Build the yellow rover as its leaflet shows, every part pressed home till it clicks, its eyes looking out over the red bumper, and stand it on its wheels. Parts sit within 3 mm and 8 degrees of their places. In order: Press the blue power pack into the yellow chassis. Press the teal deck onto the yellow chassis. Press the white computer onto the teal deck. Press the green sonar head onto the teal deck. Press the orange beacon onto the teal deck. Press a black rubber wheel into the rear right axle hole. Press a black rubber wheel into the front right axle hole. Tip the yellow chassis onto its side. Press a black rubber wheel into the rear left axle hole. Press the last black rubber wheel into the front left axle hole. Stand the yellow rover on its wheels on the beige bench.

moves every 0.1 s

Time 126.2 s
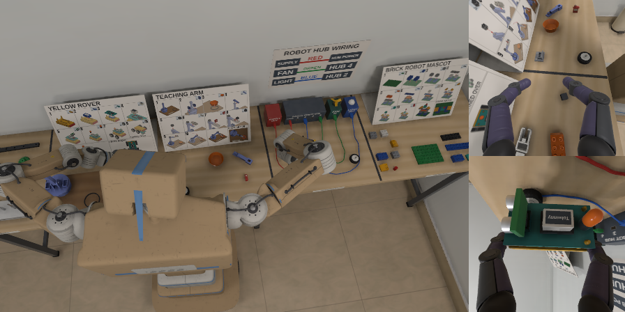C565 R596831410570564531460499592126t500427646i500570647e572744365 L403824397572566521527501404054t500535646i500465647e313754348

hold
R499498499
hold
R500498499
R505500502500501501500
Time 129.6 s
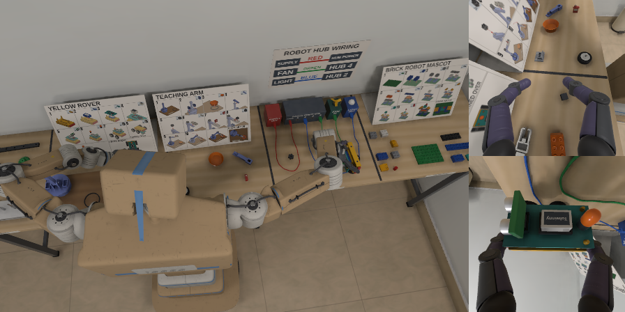C565 R634829407574567510484503599126t500427646i500569647e579750354 L404824397572566521527501404054t500535646i500465647e313754348

R521500496500504499500
R516500496500503499500
R510500498
R505499498500501500500
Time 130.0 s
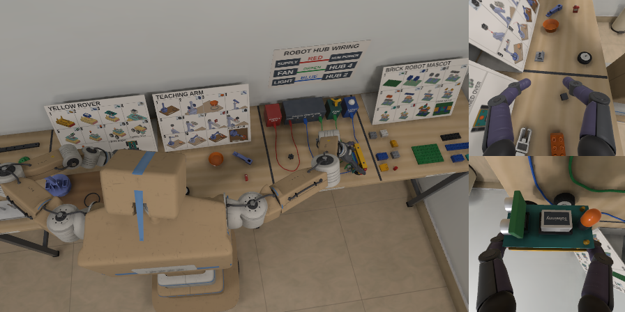C565 R641831406575566508487503599126t500427646i500569647e578751356 L404824397572566521527501404054t500535646i500465647e313754348

R501499498
hold
hold
R498497499
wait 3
R498496499
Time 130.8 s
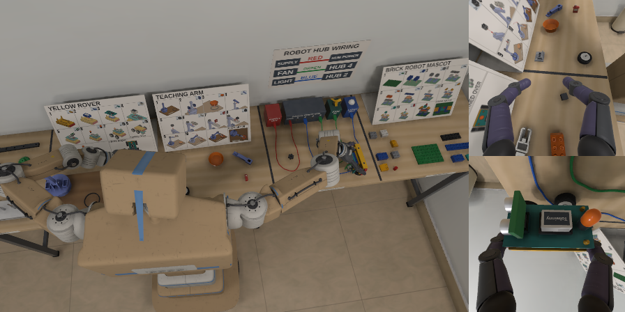C565 R641831406575566507488503599126t500427646i500569647e577751357 L403824397572566521527501404054t500535646i500465647e313754348

R496496499
hold
hold
R500497499
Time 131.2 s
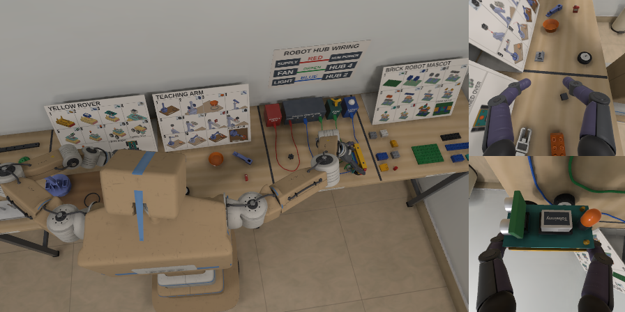C565 R640831406575566507488503599126t500427646i500569647e577751357 L403824397572566521527501404054t500535646i500465647e313754348

R505499498
R510501498
R511503497501500500500
R508504498
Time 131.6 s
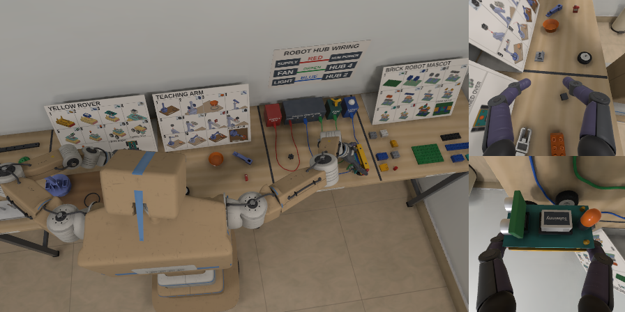C565 R643832406574566507488503599126t500427646i500569647e577753357 L404824397572566521527501404054t500535646i500465647e313754348

R504504498
R500504499
R499503499
R499502498
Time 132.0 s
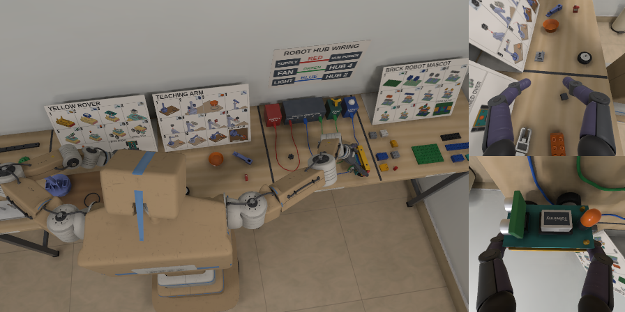C565 R645835405574566507488503599126t500427646i500569647e576755358 L403824397572566521527501404054t500535646i500465647e313754348

R498502498
R498503499
R499505499
R499505498
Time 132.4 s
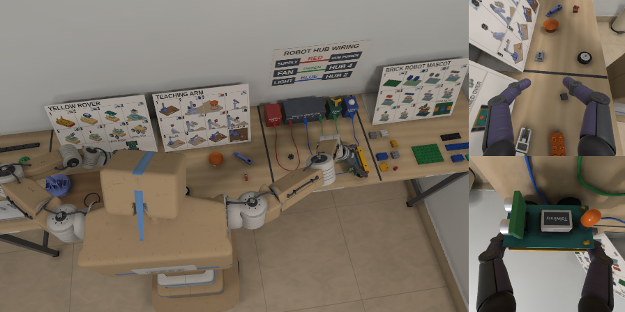C565 R645837406574566508488502599126t500427646i500569647e575757359 L403824397572566521527501404054t500535646i500465647e313754348

R498506498
R498506499
R498507499
R499508499499500501500
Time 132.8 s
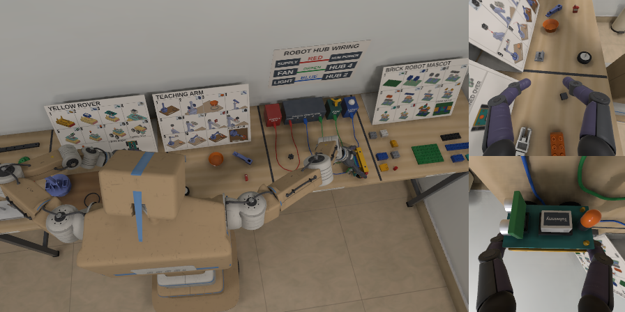C565 R645840405575566508488501599126t500427646i500569647e574759360 L403824396572566521527501404054t500535646i500465647e313754348

hold
R499507500
hold
hold
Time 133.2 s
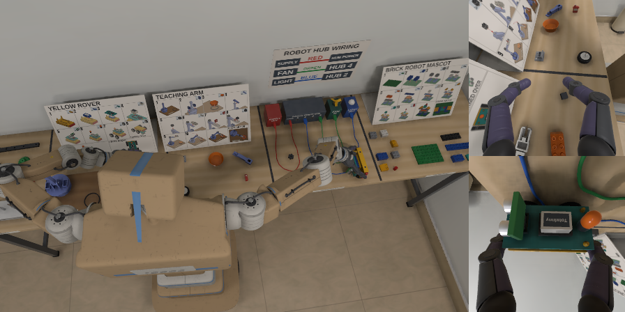C565 R645840405575566509489500599126t500426646i500568647e574759360 L403824396572566521527501404054t500535646i500465647e314755349

Lt500501500
Lt500511501i500490501
Lt500534499i500467499
Lt500550490i500445489
Lt500554480i500443481
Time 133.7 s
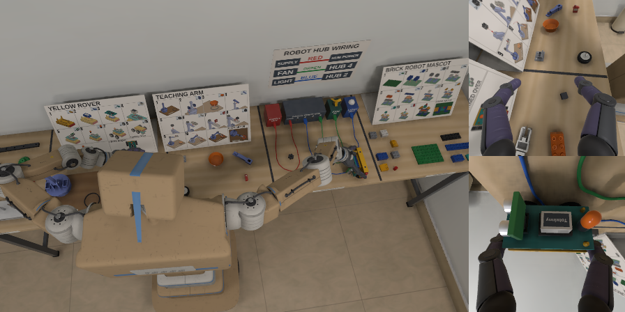C565 R645840405575566509489500599126t500426646i500568647e574759360 L403824397572566521527501404111t500565646i500437647e314755349

Lt500536481i500460481
hold
hold
Lt500507494i500498498
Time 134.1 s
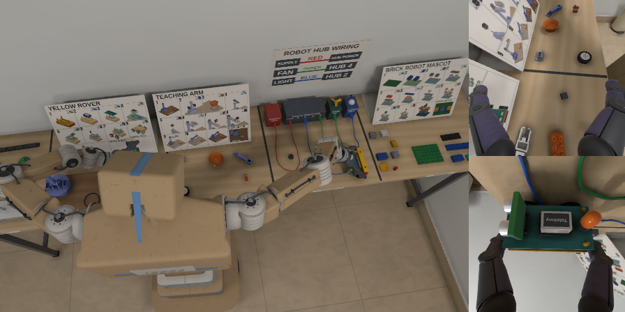C565 R645840405575566509489500599126t500426646i500568647e574759360 L403824397572566521527501404126t500600629i500398629e314755349

Lt500502497
R498504499 L503498499t500494504i500507504
R499492499499500500500 L510493499503503501500t500488510i500513508
R497477499500500500500 L519487498506506502500i500513509
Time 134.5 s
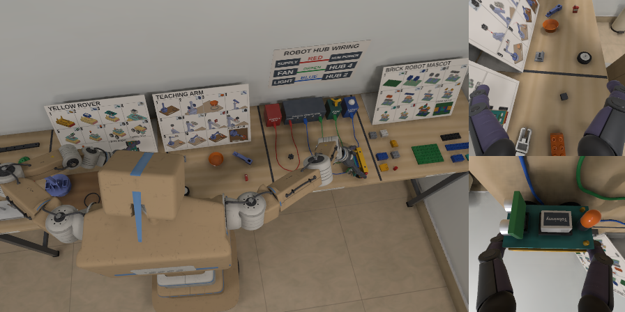C565 R645840405575566509489500599126t500426646i500568647e575758360 L404824397572566521527501404126t500599628i500401631e314754349

R488466498500500502500 L526482497509509502500t500488509i500512508
R473464496499500506500 L528480496509510502500t500496502i500506503
R454470496499500510500e508478488 L525481496509509502500t500483508i500526510
R442478497499499512500e505483492 L521485497507507502500t500497502i500508504
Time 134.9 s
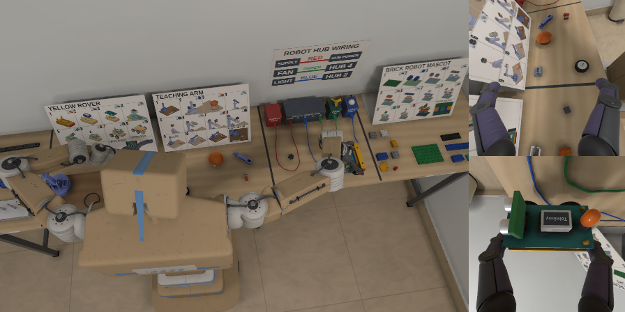C565 R638829405571570509488499599126t500426646i500568647e580749352 L415817396573566520515513402126t500587638i500414639e318752355

R436483497499499514500e501488496 L516488498506505501500t500486507i500524509
R437486497499500515500e500491501 L510492498504504500500t500504500i500492498
R434486497499500515500e498491506 L505495499t500505498i500490496
R434487497499500515500e495486509 L501497499i500485494e503500503
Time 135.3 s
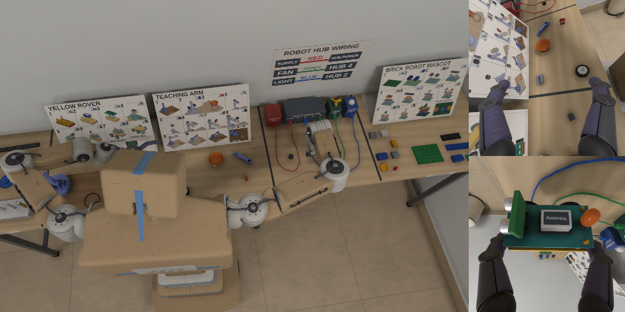C565 R609823404554583510487497599126t500426646i500568647e581744350 L421813396573565520507521403126t500581643i500424644e321751359

R433487498499499515500e494480511 Le501499502
R434487497499499516500e492477512
R434489496499500516500e492479511
R433490495499500516500e492484511
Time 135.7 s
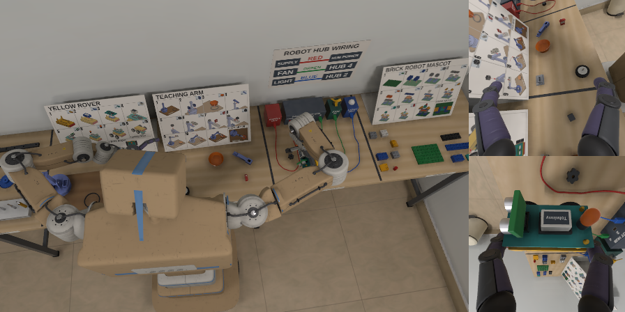C565 R582819404536593510487494599126t500426646i500568647e579736353 L421813396573565520507521403126t500585640i500417641e321751359

R434491496499499516500e491487512
R433491496499499516500e490488513
R434493496499499516500e489491514
R435494496499499516500e489494514
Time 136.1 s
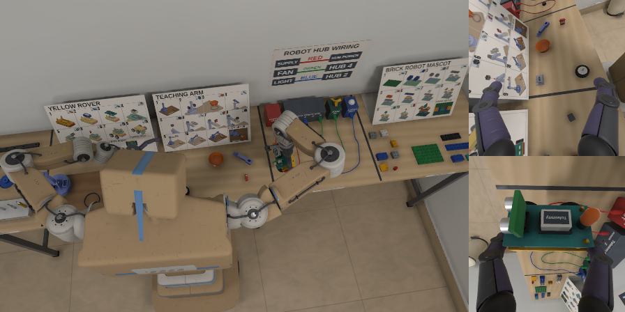C565 R555817403516598510487492599126t500426646i500568647e576732358 L421813396573565520507521402126t500585640i500417641e321751359

R434495496499499516500e490496514
R433495496500499516500e487497516
R432496496500499516500e488498516
R433497496500498516500
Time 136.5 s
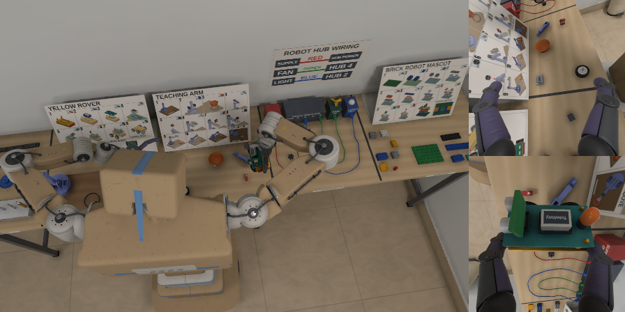C565 R528816402495599510488490599126t500426646i500568647e571730364 L421813396573565520507521403126t500585640i500417641e321751359

R434498496500498516500
R434499496500499516500
R434500496500499517500
R435501496500499516500
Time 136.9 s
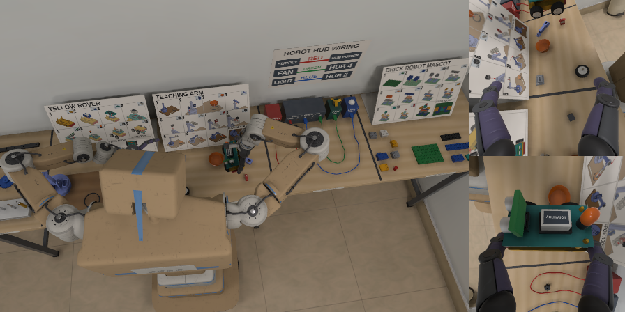C565 R502817402475596510489487599126t500426646i500568647e565733371 L421813396573565520508521403126t500585640i500417641e321751359

R433501496500498516500
R434502496500498516500
R436503496500499516500e477516519
R438503496500499516500e477519518
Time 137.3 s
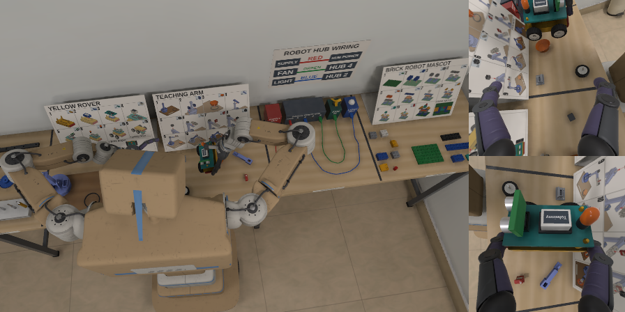C565 R474819401455589509490485598126t500426646i500568647e556739380 L421813396573565520508521403126t500585640i500417641e321751359

R445503496501499514500e477521515
R450503496501500513500e480521512
R457504496501500511500e481520510
R463502497501499510500e481517508
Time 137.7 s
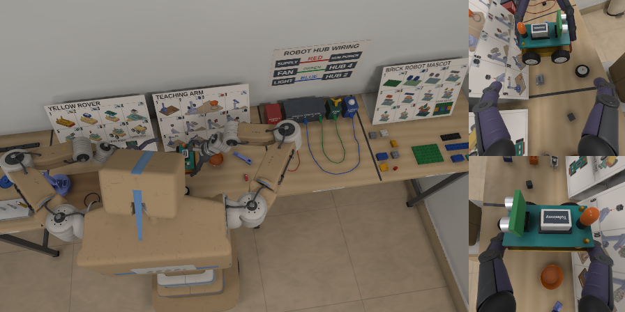C565 R453821400441580509492483598126t500426646i500568647e547746386 L421813396573565520508521403126t500585640i500417641e321751359

R469503497500499509500
R475501498500500507500
R482501498500500505500
R487499498501500504500
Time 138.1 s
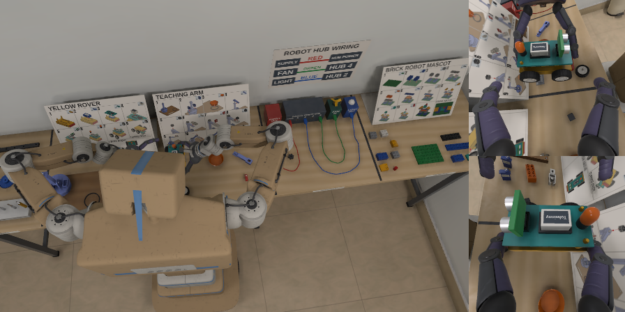C565 R442823400434575509493482598126t500426646i500568647e541752388 L420813396573565520508521403126t500585640i500417641e321751359

R494499499
R498499499
hold
hold
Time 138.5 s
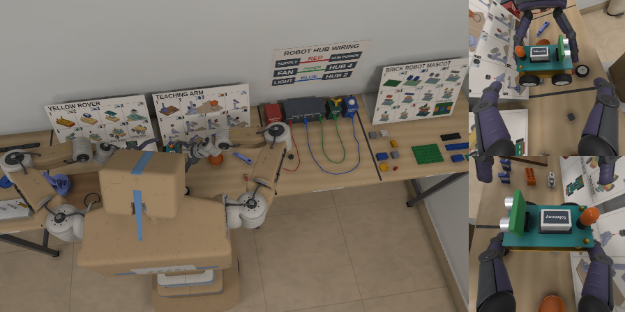C565 R441823400433573509493481598126t500426646i500568647e540753388 L421813396573565520508521403126t500585640i500417641e321751359

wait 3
R502498498
hold
hold
R501498499
hold
L501500499
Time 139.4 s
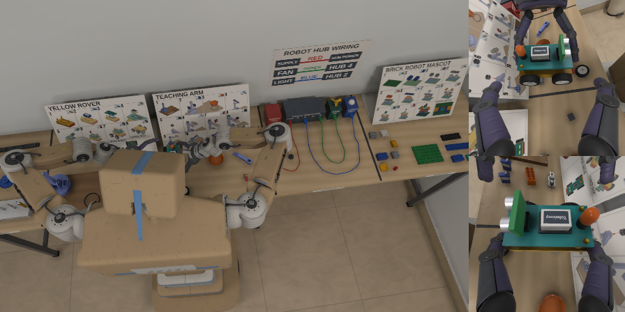C565 R441823399433573509493481598126t500426646i500568647e541754388 L421813396573565520508521403126t500585640i500417641e321751359

L506506500500500499500
L511513502500500497500
L516518504500500497500
L519519504500501497500
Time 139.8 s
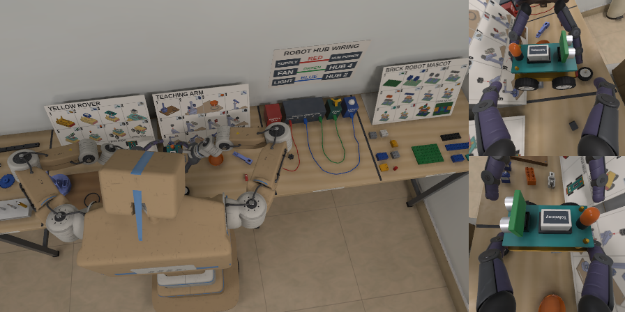C565 R441823399433574509493481598126t500426646i500568647e541754388 L424818397575563519508520402126t500585640i500417641e324755361

L519516504
L516512503
L513508501
L509505501
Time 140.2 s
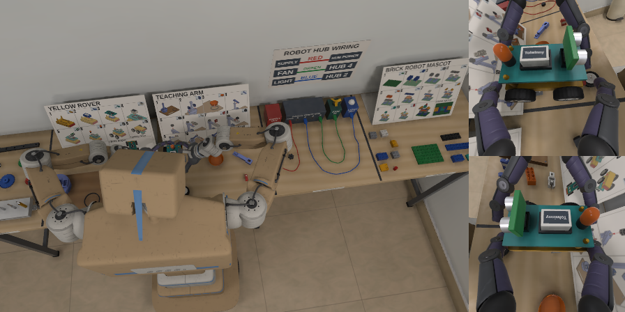C565 R441823399433573509493481598126t500426646i500568647e541754388 L432824398576562518507520402126t500585640i500417641e329761365

L504502500
L501500499
hold
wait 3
L500499500
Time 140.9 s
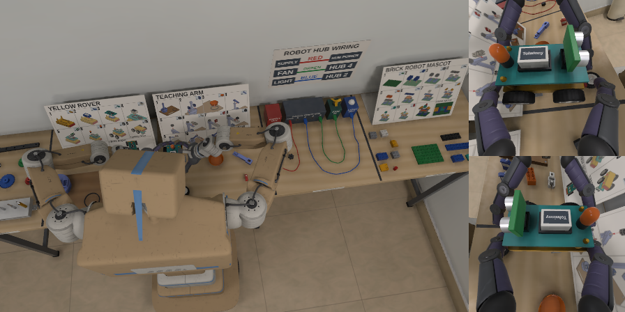C565 R441823399433573509493481598126t500426646i500568647e541754388 L432825398576562519508520402126t500585640i500417641e330761365

L499499500
hold
hold
hold
Lt500493504i500504503
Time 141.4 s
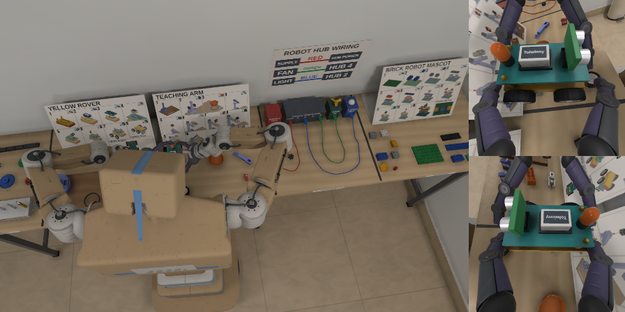C565 R441823399433573509493481598126t500426646i500568647e541754388 L432825399576562519508520402126t500585640i500417641e330761365

hold
Li500505503
Lt500497502i500506503
Li500506503
